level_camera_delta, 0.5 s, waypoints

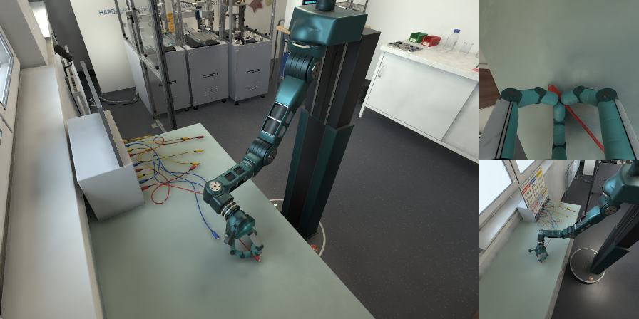R 60 782 447, 41 81 -42, -57 59 57, 7, tips 0 -11 135, 10 6 136, -10 6 136. Base. Camera 792, 1 64 76, 100 -2 0

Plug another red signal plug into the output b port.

R496480504500500500493t500504497i493496495m506496495 B500500500
